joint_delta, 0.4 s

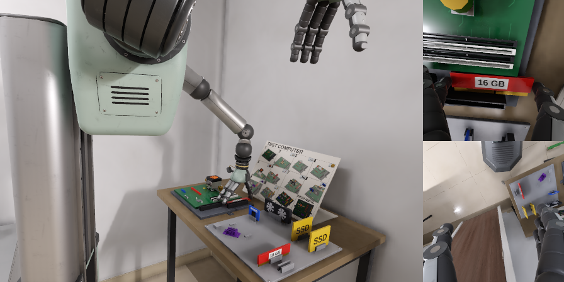R joints 157 31 -116 120 -74 54 83, 384 -143 574, 0 0 -100, 0 100 0, 126, tips 0 -75 145, 23 74 147, 0 74 147, -23 74 147. L joints 71 60 -112 75 -51 1 -52, 459 486 20, -3 -1 -100, 94 35 -4, 126, tips 0 72 145, 23 -98 133, 0 -74 146, -23 -98 133. Torso joints 904. Base. Camera 91 -561 482, 21 96 -18, 98 -20 5

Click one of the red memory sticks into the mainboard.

R500499500499500500499500 L500461502423496532477487t500498500i500503501m500506502r500503502 B500500500
